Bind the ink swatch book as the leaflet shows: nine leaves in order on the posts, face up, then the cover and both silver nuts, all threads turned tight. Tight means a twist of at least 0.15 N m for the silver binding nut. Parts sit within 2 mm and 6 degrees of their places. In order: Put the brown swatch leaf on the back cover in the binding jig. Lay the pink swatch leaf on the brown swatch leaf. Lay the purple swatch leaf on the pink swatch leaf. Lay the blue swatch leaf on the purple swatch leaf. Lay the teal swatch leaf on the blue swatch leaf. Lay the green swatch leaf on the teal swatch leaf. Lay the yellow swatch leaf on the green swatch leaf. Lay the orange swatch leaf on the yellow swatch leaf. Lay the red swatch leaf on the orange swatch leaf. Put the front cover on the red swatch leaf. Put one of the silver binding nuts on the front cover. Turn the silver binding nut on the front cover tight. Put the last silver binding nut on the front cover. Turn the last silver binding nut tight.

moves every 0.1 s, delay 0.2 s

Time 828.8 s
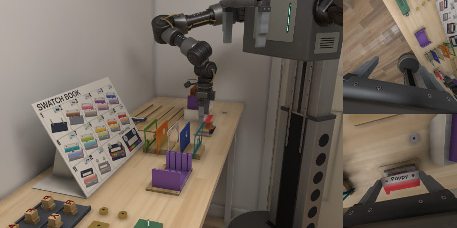C518 R536612578500600500530500595100e491518612 L541519436500600500457500590110e603441440

R500510501
R500508500
R500508500
R501506500
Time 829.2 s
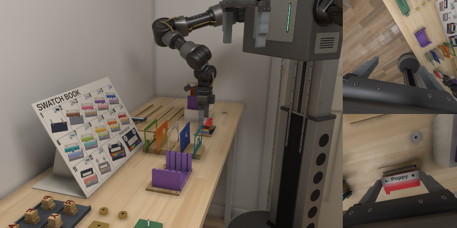C518 R536616578500600500530500595100e492521613 L541519436500600500457500590110e603441440

R500504500
R500502500
R500502500500500500510
hold
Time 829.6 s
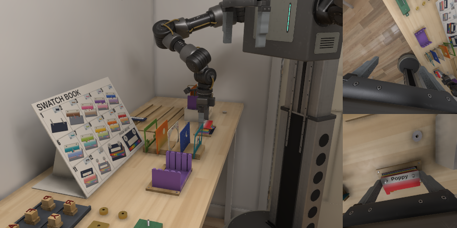C518 R536619578500600500530500595100e493523613 L541519436500600500456500590110e603441440

hold
hold
hold
hold
